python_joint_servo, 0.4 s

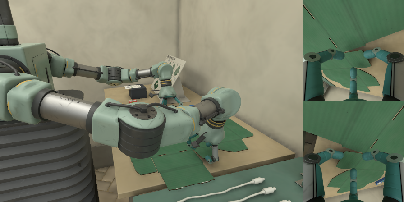R joints 74 33 -73 61 -116 97 86, 623 -212 27, 1 36 -93, 3 93 36, 49, tips 0 -35 135, 27 16 133, -27 16 133. L joints 68 21 -55 60 -139 109 85, 629 128 28, 0 -36 -93, 1 93 -36, 49, tips 0 35 134, 27 -16 132, -27 -16 132. Torso joints 310. Base. Camera 287 -734 441, 26 90 -34, 96 -28 -3
right.servo_j([1.300, 0.578, -1.281, 1.061, -2.017, 1.689, 1.507])
right.gripper.move(0.049)
right.move_thumb(0.000, -0.035, 0.135)
right.move_index(0.027, 0.016, 0.133)
right.move_middle(-0.027, 0.016, 0.133)
left.servo_j([1.180, 0.367, -0.958, 1.040, -2.420, 1.905, 1.479])
left.gripper.move(0.049)
left.move_thumb(0.000, 0.035, 0.134)
left.move_index(0.027, -0.016, 0.132)
left.move_middle(-0.027, -0.016, 0.132)
torso.move(0.310)
base.move(0.000, 0.000, 0.000)

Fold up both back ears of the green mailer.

right.servo_j([1.259, 0.609, -1.148, 1.015, -1.837, 1.694, 1.390])
right.gripper.move(0.045)
right.move_thumb(0.000, -0.028, 0.131)
right.move_index(0.027, 0.016, 0.132)
right.move_middle(-0.028, 0.016, 0.132)
left.servo_j([1.140, 0.392, -0.806, 1.025, -2.256, 1.882, 1.407])
left.gripper.move(0.044)
left.move_thumb(0.000, 0.028, 0.132)
